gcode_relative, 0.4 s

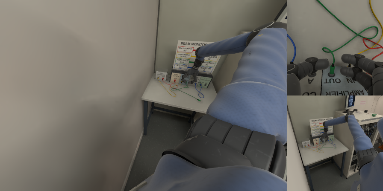R 535 -1015 69, 14 9 -99, 78 61 17, 24, tips 0 -24 159, 15 23 160, -15 22 160. Base. Head -39 40. Camera 120 -65 662, 60 -47 -65, -62 -78 0

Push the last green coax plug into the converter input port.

G91 G1 X-40.7 Y30.5 Z11.8 A-4.3 B7.3 C-19.1 S26.4
